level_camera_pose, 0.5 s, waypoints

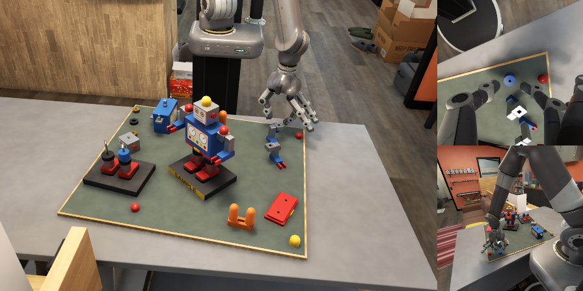R 246 681 1080, 0 100 0, 88 1 -48, 40, tips 0 -33 176, 30 125 157, 0 31 178, -30 125 157. Base. Camera 752, 3 60 80, 100 -5 0
R562670520500600500588501452040t500500500i500500500m500500500r500500500 B500500500

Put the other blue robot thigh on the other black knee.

R561679520500600499588500453041t500499500i500501500r500499501
